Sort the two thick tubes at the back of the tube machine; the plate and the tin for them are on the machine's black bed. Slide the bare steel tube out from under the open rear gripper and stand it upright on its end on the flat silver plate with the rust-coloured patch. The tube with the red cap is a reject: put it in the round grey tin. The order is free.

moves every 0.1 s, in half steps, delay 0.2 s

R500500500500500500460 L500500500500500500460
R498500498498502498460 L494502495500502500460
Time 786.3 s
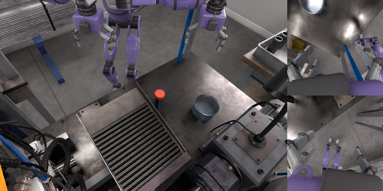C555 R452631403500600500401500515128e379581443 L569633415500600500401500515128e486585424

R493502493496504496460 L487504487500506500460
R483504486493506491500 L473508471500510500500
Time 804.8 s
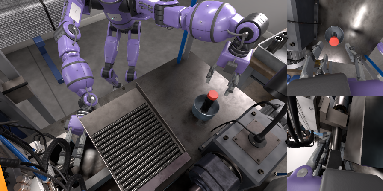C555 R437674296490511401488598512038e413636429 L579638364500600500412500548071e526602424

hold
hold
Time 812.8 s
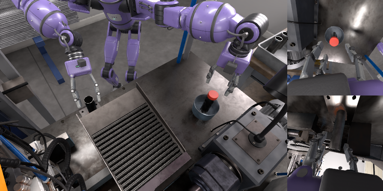C555 R447655351526564428593502536065e369591448 L579638364500600500412500548071e526602424

R489470529
R485458541
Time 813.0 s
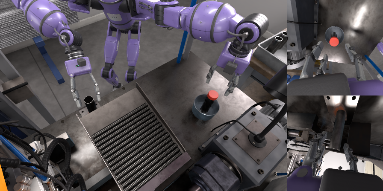C555 R447654352526564428593502536065e369591449 L579638364500600500412500548071e526602424

R483448548e456494533
R482442552e448508533
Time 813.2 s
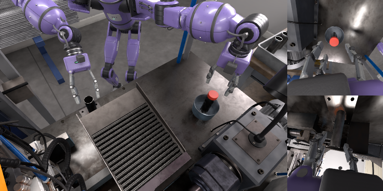C555 R446652354526564428593502536065e367589451 L579638364500600500412500548071e526602424

R480444552e454504533
R483448544e465502528
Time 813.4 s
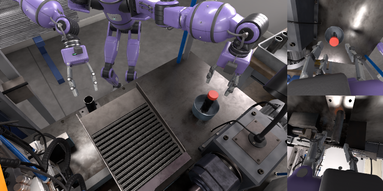C555 R444645361526564428593502536065e362588455 L579638364500600500412500548071e526602424

R491462531e476504517
R494480515e487504509
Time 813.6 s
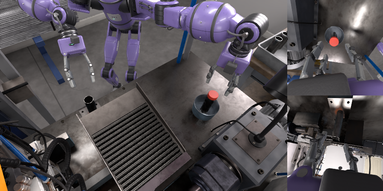C555 R442639367526564428593502536065e357589459 L579638364500600500412500548071e526602424

R497494506
hold
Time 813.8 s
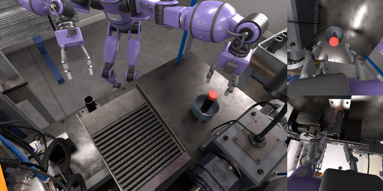C555 R440634370526564428593502536065e354589461 L579638364500600500412500548071e526602424

hold
hold
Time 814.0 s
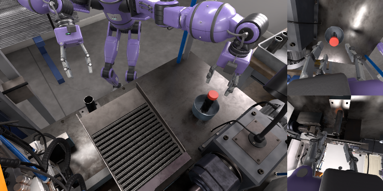C555 R440633371526564428593502536065e353589462 L579638364500600500412500548071e526602424

hold
hold
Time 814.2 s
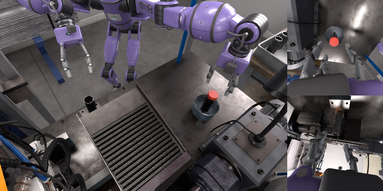C555 R440633371526564428593502536065e353589462 L579638364500600500412500548071e526602424

hold
hold
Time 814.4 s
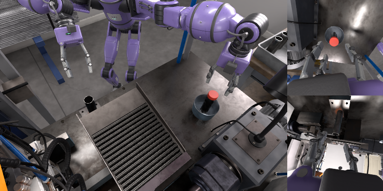C555 R440633371526564428593502536065e353589462 L579638364500600500412500548071e526602424

hold
hold
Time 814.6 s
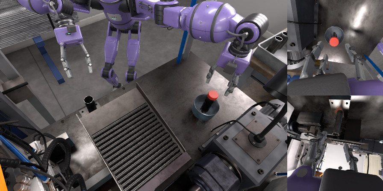C555 R440633371526564428593502536065e353589462 L579638364500600500412500548071e526602424

hold
hold
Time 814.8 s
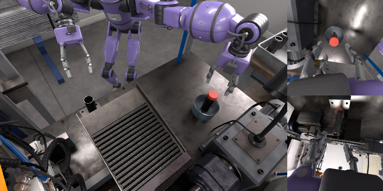C555 R440633371526564428593502536065e353589462 L579638364500600500412500548071e526602424

done
